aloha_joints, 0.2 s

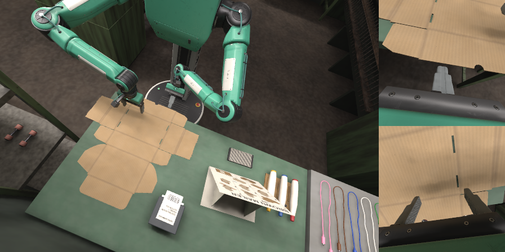R joints 76 30 -98 111 -107 81 -98, 485 -77 69, 1 0 -100, 0 -100 0, 90. L joints 59 21 -126 130 -3 -107 123, 349 77 1, 74 1 -67, 1 -100 0, 0. Torso joints 651. Base. Camera 866 255 864, -46 -3 -89, -35 92 15
[1.026, 0.367, -2.197, 2.277, -0.051, -1.876, 2.145, 0.00, 1.326, 0.531, -1.702, 1.934, -1.872, 1.413, -1.705, 0.82, 0.651, 0.000, 0.000, 0.000]

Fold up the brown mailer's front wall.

[1.015, 0.359, -2.222, 2.237, -0.067, -1.848, 2.167, 0.00, 1.303, 0.485, -1.709, 1.804, -1.879, 1.375, -1.784, 0.82, 0.652, 0.000, 0.000, 0.000]
